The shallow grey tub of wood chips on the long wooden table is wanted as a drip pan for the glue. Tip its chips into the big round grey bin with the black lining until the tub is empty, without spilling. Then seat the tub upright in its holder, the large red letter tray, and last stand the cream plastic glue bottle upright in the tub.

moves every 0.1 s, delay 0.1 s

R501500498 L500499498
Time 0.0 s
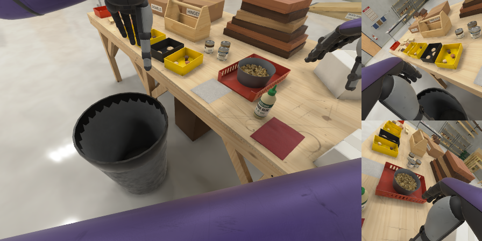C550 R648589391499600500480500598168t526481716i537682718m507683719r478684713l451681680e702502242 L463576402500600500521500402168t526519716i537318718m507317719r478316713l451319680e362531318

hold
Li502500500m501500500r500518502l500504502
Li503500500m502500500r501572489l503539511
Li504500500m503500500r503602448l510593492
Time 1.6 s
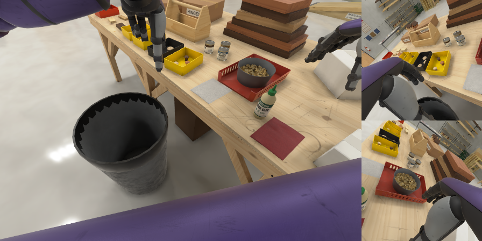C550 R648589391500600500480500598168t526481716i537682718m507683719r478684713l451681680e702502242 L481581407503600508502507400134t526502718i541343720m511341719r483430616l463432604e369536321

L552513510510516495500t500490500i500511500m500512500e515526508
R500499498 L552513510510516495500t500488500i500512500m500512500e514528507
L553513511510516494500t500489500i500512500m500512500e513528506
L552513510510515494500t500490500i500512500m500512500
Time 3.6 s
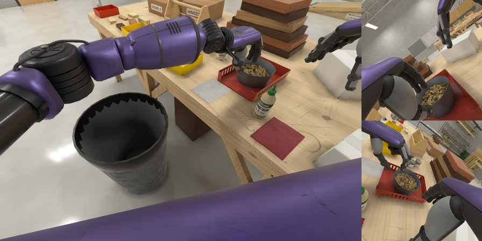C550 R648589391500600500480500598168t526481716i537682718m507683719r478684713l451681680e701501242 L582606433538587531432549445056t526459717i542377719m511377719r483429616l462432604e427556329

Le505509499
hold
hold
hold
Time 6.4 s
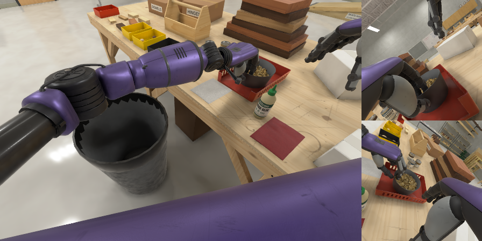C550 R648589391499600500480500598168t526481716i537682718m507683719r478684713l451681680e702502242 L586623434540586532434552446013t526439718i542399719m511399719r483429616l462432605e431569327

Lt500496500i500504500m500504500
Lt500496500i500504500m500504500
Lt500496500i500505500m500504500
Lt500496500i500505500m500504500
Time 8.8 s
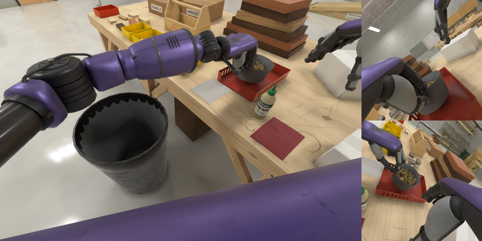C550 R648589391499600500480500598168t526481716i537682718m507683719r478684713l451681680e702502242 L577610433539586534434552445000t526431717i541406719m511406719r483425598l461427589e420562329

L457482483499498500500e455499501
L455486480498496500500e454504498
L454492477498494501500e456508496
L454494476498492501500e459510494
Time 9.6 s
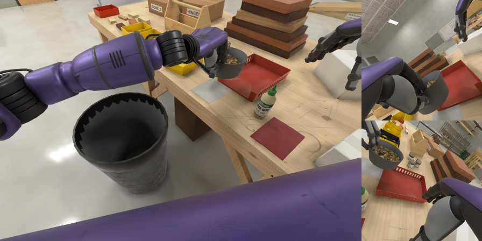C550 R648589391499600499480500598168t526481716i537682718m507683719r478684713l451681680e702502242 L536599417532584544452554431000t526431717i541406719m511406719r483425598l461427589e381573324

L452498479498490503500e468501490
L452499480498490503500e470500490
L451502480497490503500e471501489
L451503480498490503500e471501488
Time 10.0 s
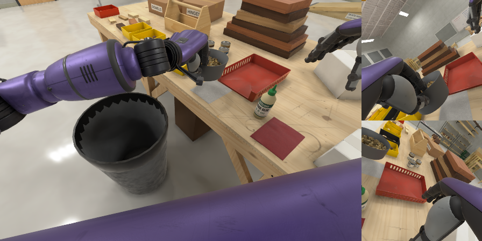C550 R648589391499600499480500598168t526481716i537682718m507683719r478684713l451681680e702502242 L515599409525584547463554424000t526431717i541406719m511406719r483425598l461427589e366576318

L450502481498490503500e472501487
L450503481498490503500e473502486
L450503482498490503500e473501485
L451505482498490502500e473502484
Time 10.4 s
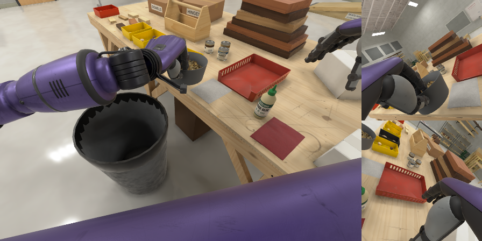C550 R648589391499600500480500598168t526481716i537682718m507683719r478684713l451681680e702502242 L495600402519585550474553420000t526431717i541406719m511406719r483425598l461427589e356578313

L452507483497491501500e471502482
L452509485496493500500e469505478
L453511486495495499500e466506474
L453514487495496498500e464508469
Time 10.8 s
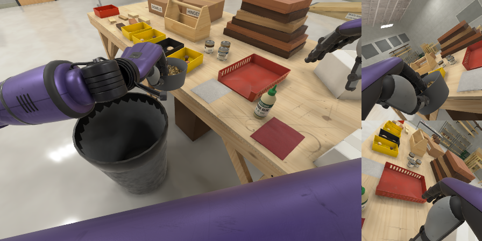C550 R648589391499600500480500598168t526481716i537682718m507683719r478684713l451681680e702502242 L472604394515586549485551415000t526430717i541406719m511406718r483425598l461427589e339581301

L454515487496496498500e464507467
L454515488496496497500e464506464
L454515487496496497500t503473490i497515494m499514493r499499499e464504462
L454515487495497496500e466502460
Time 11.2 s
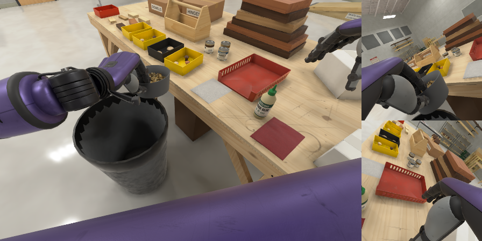C550 R648589391499600500480500598168t526481716i537682718m507683719r478684713l451681680e702502242 L452611389518588544492546412000t527431717i542406719m511406719r483425598l461427589e322583285

L454514487496496496500e469502460
L454514488496496496500e470500459
L454515487496496497500e472498459
L455515488496497497500e475497459
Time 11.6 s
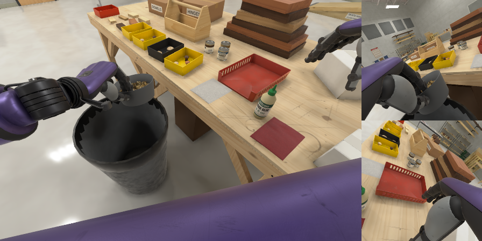C550 R648589391499600499480500598168t526481716i537682718m507683719r478684713l451681680e702502242 L433618384522589540499541409000t527431717i542406719m511406719r482425598l461427589e308582265

L460512489497497497500e480497464
L466509490498497497500e486496471
L477507492498497498500
L486504495
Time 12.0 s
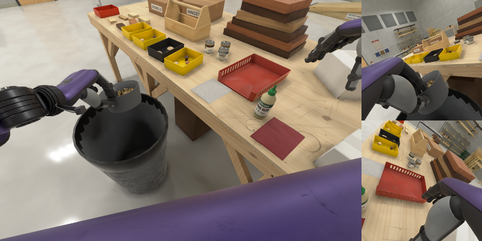C550 R648589391499600500480500598168t526481716i537682718m507683719r478684713l451681680e702502242 L419623380525590537504537407000t527431717i542406719m511406718r482425598l461427589e300580250

L494501497
hold
hold
hold
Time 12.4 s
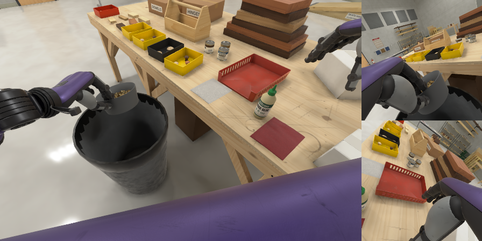C550 R648589391499600500480500598168t526481716i537682718m507683719r478684713l451681680e702502242 L417624379525590536505536407000t527431717i542406719m511406718r482425598l461427589e300580248

hold
L500498499
hold
L500498500
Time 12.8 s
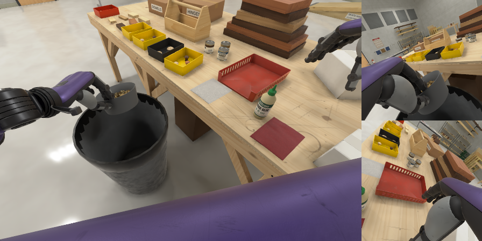C550 R648589391500600500480500598168t526481716i537682718m507683719r478684713l451681680e702502242 L417624379524590536505536407000t527431717i542406719m511406718r482425598l461427589e300580249

hold
L501498499501500499500
hold
hold
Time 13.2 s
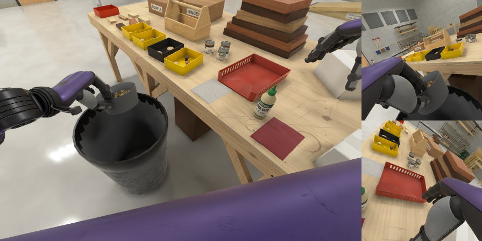C550 R648589391500600500480500598168t526481716i537682718m507683719r478684713l451681680e702502242 L417624379525590536505536407000t527431717i542406719m511406718r482425598l461427589e300580249

hold
hold
hold
hold
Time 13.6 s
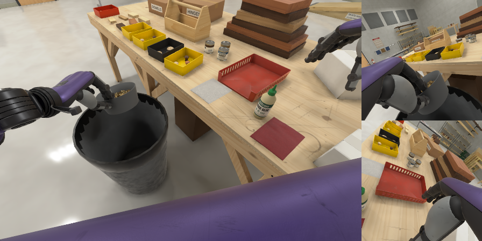C550 R648589391500600500480500598168t526481716i537682718m507683719r478684713l451681680e702502242 L417624379525590536505536407000t527431717i542406719m511406718r482425598l461427589e300580249

hold
hold
L500498499500500498500
L500498500498499496500
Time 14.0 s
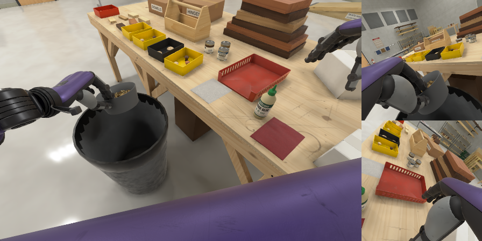C550 R648589391500600500480500598168t526481716i537682718m507683719r478684713l451681680e702502242 L417624379526590536505536407000t527431717i542406719m511406718r482425598l461427589e300580248

L499499501496497493500
L499499502494496490500
L499499503491496488500
L499499503490496486500
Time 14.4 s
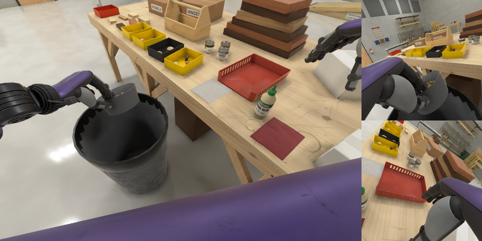C550 R648589391499600500480500598168t526481716i537682718m507683719r478684713l451681680e702502242 L418625380537589527514524404000t527431717i542406719m511407718r482425598l461427589e300579249

L497499504490495486500
L496499504490494486500e502499506
L496500504490494486500
L496501505490495485500
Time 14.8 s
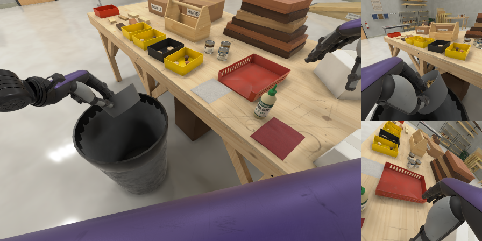C550 R648589391499600500480500598168t526481716i537682718m507683719r478684713l451681680e702501242 L418625381552584517523505403000t527431717i542406719m511407718r482425598l461427589e299578249

L496501505491495485500
L495501505492494485500
L496502503494494485500
L497502501496494484500
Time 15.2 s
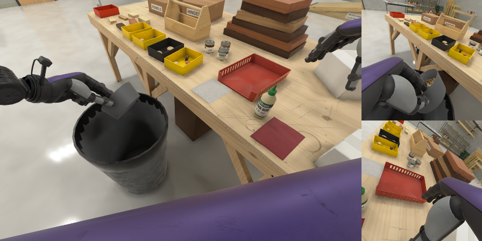C550 R648589391499600500480500598168t526481716i537682718m507683719r478684713l451681680e702502242 L417625384571569509529482406000t527431717i542406719m511408718r482425598l461427589e299579246

L497504498498494483500
L497504498500494483500m499510495
L498503497501494482500
L500503497501494482500e501514488
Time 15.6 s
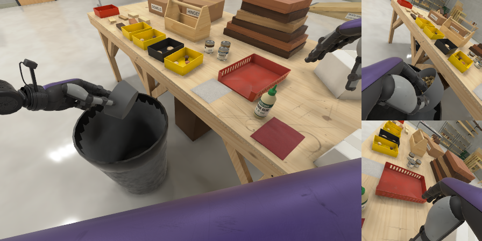C550 R648588391499600500480500598168t526481716i537682718m507683719r478684713l451681680e702502242 L417626384586549513530472409000t527431717i542406719m511409717r482425598l461427589e297584238

L500504497501493481500
L500503497501493481500
L501504497501493482500
L502503498501494482500
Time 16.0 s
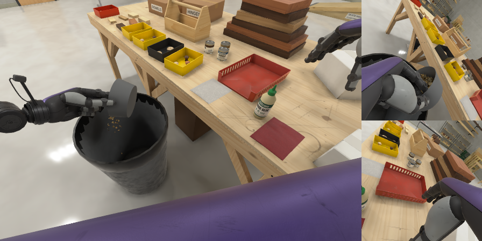C550 R648589391499600500480500598168t526481716i537682718m507683719r478684713l451681680e702502242 L418626384595523522530464412000t527431717i542406719m511409717r482425598l461427589e297589230

L504503497501494481500
L505502497500494481500
L505501497500495484500
L504499499501496487500i496516493m499508496
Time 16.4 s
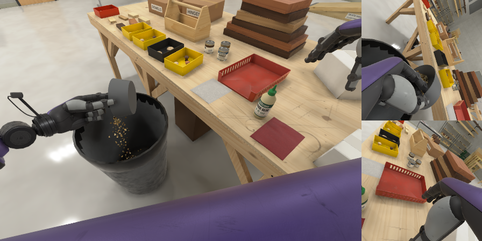C550 R648589391499600500480500598168t526481716i537682718m507683719r478684713l451681680e702502242 L419626384596497530525457414000t527431717i542406719m511410717r482425598l461427589e299596227

L502500499500496488500e513530500
L502500499500496489500
L502499499500496489500
L504499498500497489500
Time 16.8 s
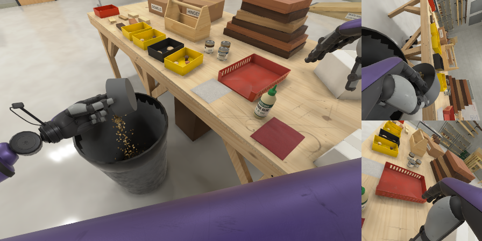C550 R648589391499600500480500598168t526481716i537682718m507683719r478684713l451681680e702502242 L419625385593484534523453415000t527431717i542407719m511410717r482425598l461427589e301603224

L503499499501497489500
L503498500501496488500
L503498500501495486500
L504498499502495484500t503471489i496515494m499507497
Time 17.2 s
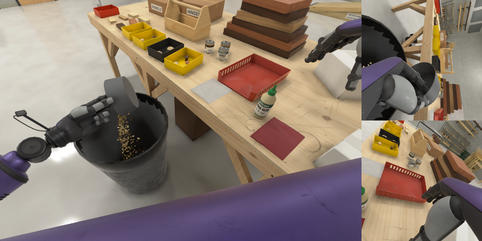C550 R648589391500600499480500598168t526481716i537682718m507683719r478684713l451681680e702502242 L419624385586468539519448417000t527431717i542407719m511409717r482425598l461427589e314625216

L504500499502494482500
L503499500501493480500
L503498501501493479500
L503497501502494479500
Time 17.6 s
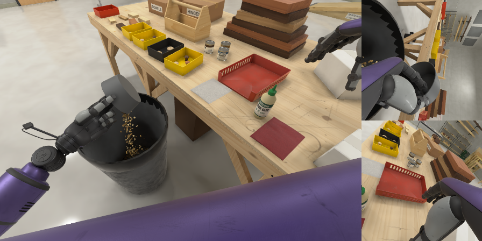C550 R648589391500600499480500598168t526481716i537682718m507683719r478684713l451681680e702502242 L419623386574450545513445418000t526431717i542407719m511409717r482425598l461427589e330644209

L503498500502494479500
L502498501501493481500
L502498501501494483500
L501497500501495486500
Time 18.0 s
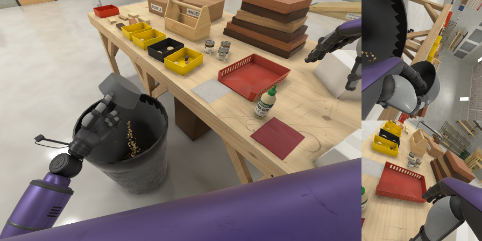C550 R648589391500600500480500598168t526481716i537682718m507683719r478684713l451681680e702502242 L418622387552431550504443418000t526431717i541407719m511409717r482425598l461427589e366666201

L501497499501497490500
L501497499501498494500
hold
hold
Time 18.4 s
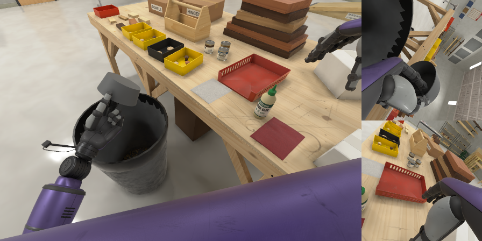C550 R648589391500600500480500598168t526481716i537682718m507683719r478684713l451681680e702502242 L417621387543426552501443418000t526431717i541407719m511409717r482425598l461427589e378670200

hold
hold
hold
hold
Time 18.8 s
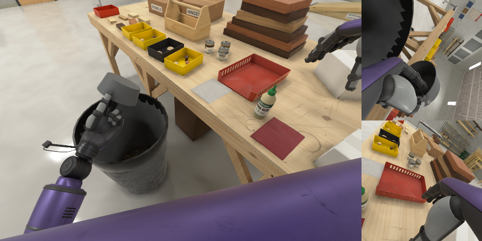C550 R648589391500600500480500598168t526481716i537682718m507683719r478684713l451681680e702502242 L417621387543426551501443418000t526431717i541407719m511409717r482425598l461427589e378670200

hold
hold
Lm499507498
hold
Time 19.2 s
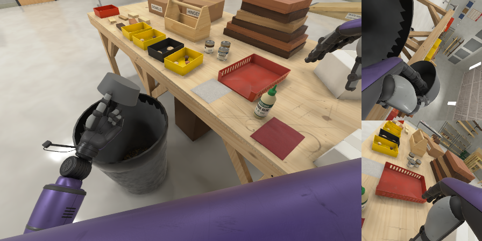C550 R648589391500600500480500598168t526481716i537682718m507683719r478684713l451681680e702502242 L418621387543426551501443418000t526431717i541407719m511409717r482425598l461427589e378670200

L501498499501500501500
L503496499502500503500
L506493499504501506500e496499514
L509491499506502509500e497499517
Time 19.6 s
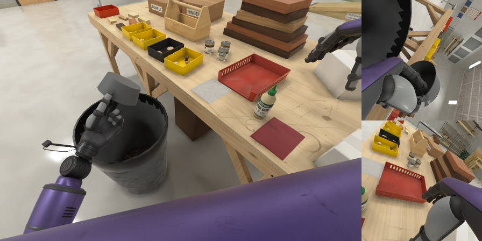C550 R648589391499600500480500598168t526481716i537682718m507683719r478684713l451681680e702502242 L419620387547427549503445416000t526431717i541407719m510409717r482425598l461427589e377670201

L511488499508502512500e501500519
L514486499510503515500e501501522
L515485499510503516500e499500524
R500499499 L514485499510502516500
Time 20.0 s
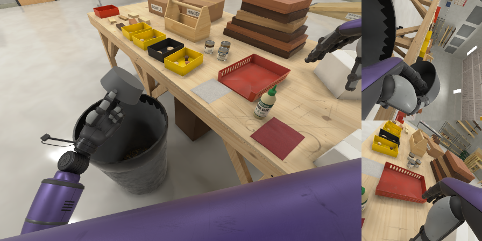C550 R648589391499600500480500598168t526481716i537682718m507683719r478684713l451681680e702502242 L426615386564433538510458410000t526431717i541407719m510409717r482425598l461427589e376669206

L513485499510502516500
L513485500510503516500
L512485501510503515500
L511485501510503515500
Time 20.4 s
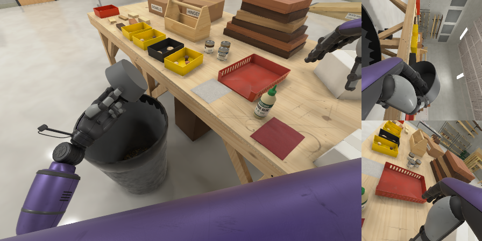C550 R648589391499600500480500598168t526481716i537682718m507683719r478684713l451681680e702502242 L432611386578444527514473405000t526431717i541407719m510409717r482425598l461427589e373668212

L513485500511502516500
L517485500511502516500
L525487498510502516500
L532488497510502516500m500505498e486490528
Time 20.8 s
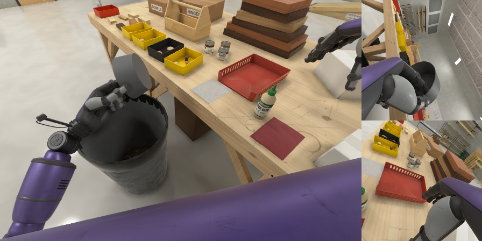C550 R648589391500600500480500598168t526481716i537682718m507683719r478684713l451681680e702502242 L441606386592463515514494401000t526431717i541407719m510409717r482425598l461427589e366665223

L539489495510502516500e487489528
L544490494510502516500e492490529
L546490493510502516500e494490530
L546489493510502516500e493488533
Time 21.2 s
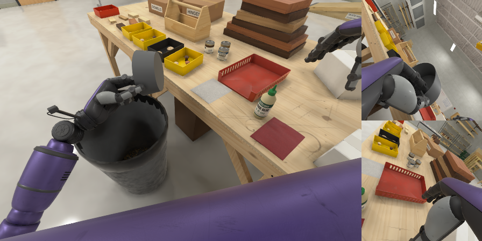C550 R648589391500600500480500598168t526481716i537682718m507683719r478684713l451681680e702502242 L460604383599485507509512401000t526431717i541407719m511409717r482425598l461427589e360660233

L545488494510502516500e493485535
L545488494510502516500e494484538
L545486494510502516500e497484539
L545487495510502516500e502484541
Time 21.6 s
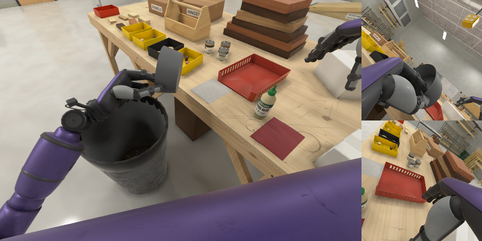C550 R648589391500600500480500598168t526481716i537682718m507683719r478684713l451681680e702501242 L477602382600505503501525403000t526431717i541407719m511408718r482425598l461427589e357655243

L545485496510502516500e508484542
L545486498511502516500e513485544
L546488503511502516500e519484547
L547492510511502516500
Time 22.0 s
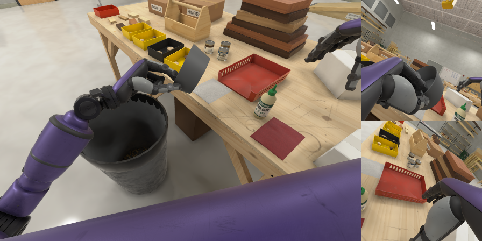C550 R648589391500600500480500598168t526481716i537682718m507683719r478684713l451681680e702502242 L499598382595532501488540409000t526430717i542407719m511408718r482425598l461427589e360647264

L549494517511502515500
L549496523510502515500
L549497526510502515500
L549498527511501515500m499508497
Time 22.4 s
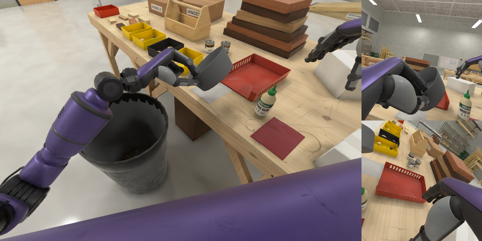C550 R648589391500600500480500598168t526481716i537682718m507683719r478684713l451681680e701501242 L519599392584553502472547417000t526430717i542407719m511407718r482425598l461427589e372635287

L550497527512500515500
L550496527512500514500
L551495527511500514500
L551496526511500514500
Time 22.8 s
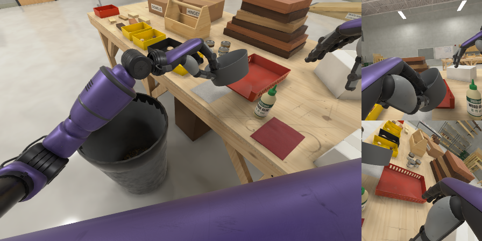C550 R648589391500600500480500598168t526481716i537682718m507683719r478684713l451681680e701501242 L537600403572569507458551425000t526430717i542407719m510407719r482425598l461427589e384624302

L548495524512500513500
L543494521511499512500e538463526
L540495519510499510500e529454525
L540497519510499509500e525445525
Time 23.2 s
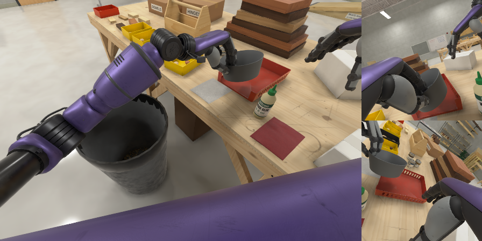C550 R648589391500600500480500598168t526481716i537682718m507683719r478684713l451681680e702502242 L557601416554583515443549434000t526430717i542407719m510406719r482425598l461427589e404599320

L541499520510499508500m499510495e527440523
L542502522509500508500e534440518
L542505523509500507500e544441514
L538506521508499506500e546452506
